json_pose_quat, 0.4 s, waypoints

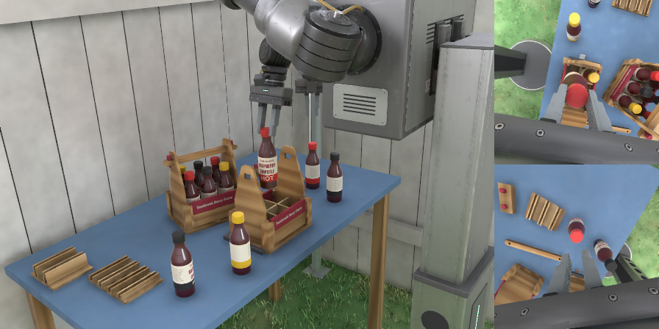R 502 -341 281, -1 0 -100, -84 -55 0, 18. L 396 38 339, 0 26 -96, 100 1 0, 30. Base. Camera -395 1000 741, 62 -69 -37, -75 -65 -5
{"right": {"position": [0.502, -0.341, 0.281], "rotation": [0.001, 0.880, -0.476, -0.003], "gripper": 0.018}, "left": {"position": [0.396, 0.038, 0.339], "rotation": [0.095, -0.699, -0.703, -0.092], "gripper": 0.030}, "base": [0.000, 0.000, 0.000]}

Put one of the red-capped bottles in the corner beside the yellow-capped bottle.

{"right": {"position": [0.501, -0.340, 0.282]}, "left": {"position": [0.394, 0.038, 0.278], "rotation": [0.093, -0.701, -0.702, -0.091], "gripper": 0.000}}
